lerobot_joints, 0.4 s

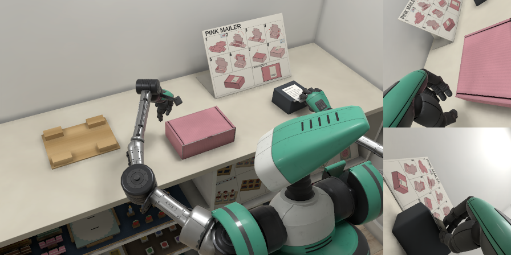R joints 158 106 -145 115 -49 -18 99, 629 -451 881, 86 -26 -44, 51 34 79, 1, tips 15 38 124, 21 56 126, 4 54 125, -13 50 122, -28 52 109. L joints 119 36 -76 67 96 -74 -21, 705 150 942, 8 7 -99, -62 78 1, 26, tips 15 -27 124, 21 -67 125, 4 -67 125, -13 -68 122, -27 -70 109. Torso joints 88. Base. Camera -356 577 1890, 67 -34 -66, -44 -90 2
{"right_j1.pos": 158.3, "right_j2.pos": 106.1, "right_j3.pos": -145.5, "right_j4.pos": 114.7, "right_j5.pos": -49.2, "right_j6.pos": -18.3, "right_j7.pos": 98.8, "right_grip.pos": 2, "right_thumb_x.pos": 15.3, "right_thumb_y.pos": 38.2, "right_thumb_z.pos": 123.6, "right_index_x.pos": 20.8, "right_index_y.pos": 55.8, "right_index_z.pos": 125.7, "right_middle_x.pos": 4.1, "right_middle_y.pos": 53.6, "right_middle_z.pos": 124.5, "right_ring_x.pos": -12.5, "right_ring_y.pos": 50.0, "right_ring_z.pos": 121.9, "right_little_x.pos": -27.7, "right_little_y.pos": 51.5, "right_little_z.pos": 109.3, "left_j1.pos": 119.5, "left_j2.pos": 35.6, "left_j3.pos": -76.2, "left_j4.pos": 67.2, "left_j5.pos": 96.4, "left_j6.pos": -73.7, "left_j7.pos": -21.0, "left_grip.pos": 27, "left_thumb_x.pos": 15.2, "left_thumb_y.pos": -26.5, "left_thumb_z.pos": 124.3, "left_index_x.pos": 21.1, "left_index_y.pos": -67.1, "left_index_z.pos": 125.2, "left_middle_x.pos": 4.2, "left_middle_y.pos": -67.1, "left_middle_z.pos": 125.0, "left_ring_x.pos": -12.9, "left_ring_y.pos": -67.9, "left_ring_z.pos": 121.5, "left_little_x.pos": -27.2, "left_little_y.pos": -70.5, "left_little_z.pos": 109.4, "t1.pos": 88.3, "forward.pos": 0.0, "left.pos": 0.0, "turn_left.pos": 0.0}

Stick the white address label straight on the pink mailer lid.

{"right_j1.pos": 146.1, "right_j2.pos": 105.9, "right_j3.pos": -129.8, "right_j4.pos": 117.7, "right_j5.pos": -44.8, "right_j6.pos": -18.3, "right_j7.pos": 97.9, "right_grip.pos": 0, "right_thumb_x.pos": 15.5, "right_thumb_y.pos": 42.0, "right_thumb_z.pos": 122.3, "right_index_x.pos": 20.8, "right_index_y.pos": 48.8, "right_index_z.pos": 123.7, "right_middle_x.pos": 4.1, "right_middle_y.pos": 52.6, "right_middle_z.pos": 124.5, "right_ring_x.pos": -12.5, "right_ring_y.pos": 48.1, "right_ring_z.pos": 121.8, "right_little_x.pos": -27.5, "right_little_y.pos": 51.3, "right_little_z.pos": 109.3, "left_j1.pos": 119.5, "left_j2.pos": 35.7, "left_j3.pos": -76.2, "left_j4.pos": 67.4, "left_j5.pos": 96.4, "left_j6.pos": -73.7, "left_j7.pos": -20.9, "left_grip.pos": 27, "left_thumb_x.pos": 15.4, "left_thumb_y.pos": -26.2, "left_thumb_z.pos": 124.4, "left_index_x.pos": 21.1, "left_index_y.pos": -66.7, "left_index_z.pos": 125.3, "left_middle_x.pos": 3.9, "left_middle_y.pos": -67.6, "left_middle_z.pos": 125.4, "left_ring_x.pos": -12.9, "left_ring_y.pos": -67.9, "left_ring_z.pos": 121.6, "left_little_x.pos": -27.2, "left_little_y.pos": -70.3, "left_little_z.pos": 109.3, "t1.pos": 88.4, "forward.pos": 0.0, "left.pos": 0.0, "turn_left.pos": 0.0}
